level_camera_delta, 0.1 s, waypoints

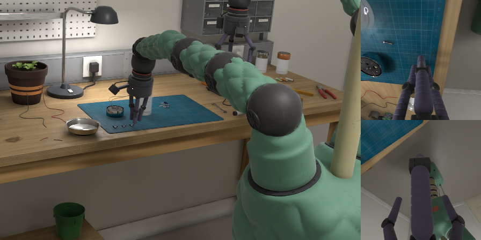R 207 464 1888, 0 100 0, 83 0 56, 102. L -92 685 1877, -7 99 9, 84 11 -53, 17. Camera 719, 3 34 94, 100 -8 0

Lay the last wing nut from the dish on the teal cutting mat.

R500500500500500500500 L509449484498501500538
